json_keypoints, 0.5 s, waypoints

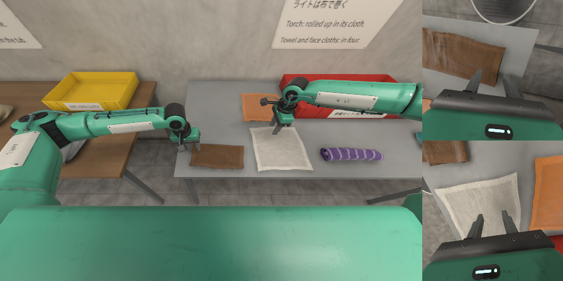R 557 -298 110, 0 1 -100, 100 0 0, 43. L 469 86 71, 0 -17 -99, 5 98 -17, 50. Base. Head 0 55. Camera 128 -1 625, 57 0 -82, 0 -100 0
{"right": {"points": [557.7, -298.6, 229.7, 525.9, -297.9, 109.7, 588.9, -298.1, 109.6]}, "left": {"points": [469.7, 106.8, 189.4, 471.0, 120.4, 65.2, 467.5, 51.8, 77.2]}, "base": [0.0, 0.0, 0.000], "head": [0.000, 0.960]}

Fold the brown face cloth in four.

{"right": {"points": [557.7, -298.7, 229.6, 525.9, -297.9, 109.7, 588.9, -298.2, 109.5]}, "left": {"points": [473.1, 96.4, 156.1, 475.2, 113.8, 32.9, 471.1, 48.7, 41.1]}}
